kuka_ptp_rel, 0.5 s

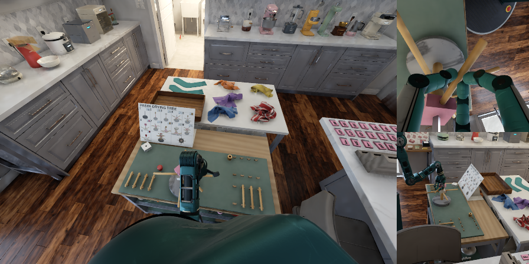R joints 34 5 118 -18 -104 -141, 334 -179 215, -3 26 -97, -16 95 26, 8, tips 0 -18 153, 8 5 149, -8 4 149. Torso joints 775. Base. Head -35 50. Camera 93 -44 935, 53 -37 -77, -57 -82 0

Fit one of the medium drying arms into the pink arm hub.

PTP_REL {A1 -1.08, A2 1.13, A3 -1.49, A4 -0.09, A5 0.25, A6 1.20}
GRIP(0.0)
